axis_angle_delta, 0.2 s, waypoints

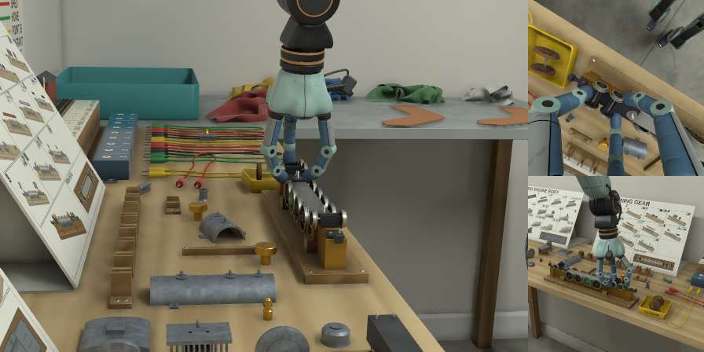R 411 -3 62, 4 -16 -99, -23 96 -16, 42, tips 0 -45 147, 18 10 148, -18 10 148. Base. Camera 340 1053 304, 10 -97 -23, -99 -11 3

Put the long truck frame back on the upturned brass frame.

position: 0.0 0.0 0.0; gripper: 2.7; thumb: 0.0 0.2 0.0; index: -0.6 -0.2 -0.2; middle: 0.4 -0.1 -0.1
